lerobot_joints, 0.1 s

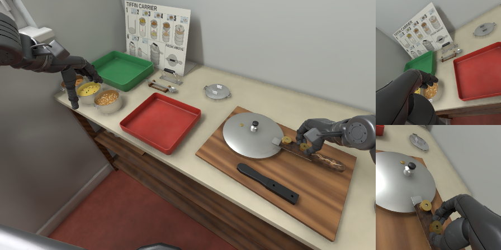R joints 125 81 -118 96 93 -51 1, 517 -450 871, 0 0 -100, 97 24 0, 19, tips 15 30 124, 24 64 125, 7 64 125, -10 42 56, -22 42 51. L joints 116 52 -73 118 80 -97 64, 466 192 1050, 0 0 -100, -100 0 0, 96, tips 15 12 123, 21 -106 124, 4 -106 125, -13 -107 122, -28 -104 102. Torso joints 186. Base. Camera 118 -206 1368, 64 20 -75, 23 -97 -7
{"right_j1.pos": 125.1, "right_j2.pos": 81.0, "right_j3.pos": -117.8, "right_j4.pos": 96.5, "right_j5.pos": 92.9, "right_j6.pos": -50.6, "right_j7.pos": 1.1, "right_grip.pos": 20, "right_thumb_x.pos": 14.9, "right_thumb_y.pos": 29.6, "right_thumb_z.pos": 124.1, "right_index_x.pos": 23.6, "right_index_y.pos": 63.6, "right_index_z.pos": 125.0, "right_middle_x.pos": 6.7, "right_middle_y.pos": 64.1, "right_middle_z.pos": 124.8, "right_ring_x.pos": -10.1, "right_ring_y.pos": 42.4, "right_ring_z.pos": 56.0, "right_little_x.pos": -21.8, "right_little_y.pos": 41.7, "right_little_z.pos": 51.0, "left_j1.pos": 116.3, "left_j2.pos": 51.7, "left_j3.pos": -72.6, "left_j4.pos": 117.9, "left_j5.pos": 80.2, "left_j6.pos": -97.2, "left_j7.pos": 63.7, "left_grip.pos": 100, "left_thumb_x.pos": 15.1, "left_thumb_y.pos": 12.0, "left_thumb_z.pos": 123.1, "left_index_x.pos": 21.1, "left_index_y.pos": -105.7, "left_index_z.pos": 124.2, "left_middle_x.pos": 4.0, "left_middle_y.pos": -106.2, "left_middle_z.pos": 125.3, "left_ring_x.pos": -12.5, "left_ring_y.pos": -106.9, "left_ring_z.pos": 121.6, "left_little_x.pos": -28.1, "left_little_y.pos": -104.4, "left_little_z.pos": 102.2, "t1.pos": 186.4, "forward.pos": 0.0, "left.pos": 0.0, "turn_left.pos": 0.0}

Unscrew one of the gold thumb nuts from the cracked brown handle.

{"right_j1.pos": 120.5, "right_j2.pos": 78.2, "right_j3.pos": -114.1, "right_j4.pos": 86.7, "right_j5.pos": 114.1, "right_j6.pos": -54.9, "right_j7.pos": -34.1, "right_grip.pos": 4, "right_thumb_x.pos": 14.9, "right_thumb_y.pos": 36.3, "right_thumb_z.pos": 122.8, "right_index_x.pos": 23.0, "right_index_y.pos": 60.2, "right_index_z.pos": 124.1, "right_middle_x.pos": 6.6, "right_middle_y.pos": 59.4, "right_middle_z.pos": 123.1, "right_ring_x.pos": -10.2, "right_ring_y.pos": 42.6, "right_ring_z.pos": 55.7, "right_little_x.pos": -21.4, "right_little_y.pos": 41.6, "right_little_z.pos": 51.2, "left_j1.pos": 116.4, "left_j2.pos": 51.7, "left_j3.pos": -72.6, "left_j4.pos": 117.9, "left_j5.pos": 80.2, "left_j6.pos": -97.2, "left_j7.pos": 63.7, "left_grip.pos": 100, "left_thumb_x.pos": 15.1, "left_thumb_y.pos": 12.0, "left_thumb_z.pos": 123.1, "left_index_x.pos": 21.1, "left_index_y.pos": -105.7, "left_index_z.pos": 124.2, "left_middle_x.pos": 4.0, "left_middle_y.pos": -106.2, "left_middle_z.pos": 125.3, "left_ring_x.pos": -12.5, "left_ring_y.pos": -106.9, "left_ring_z.pos": 121.6, "left_little_x.pos": -28.1, "left_little_y.pos": -104.4, "left_little_z.pos": 102.2, "t1.pos": 186.4, "forward.pos": 0.0, "left.pos": -0.1, "turn_left.pos": 0.0}
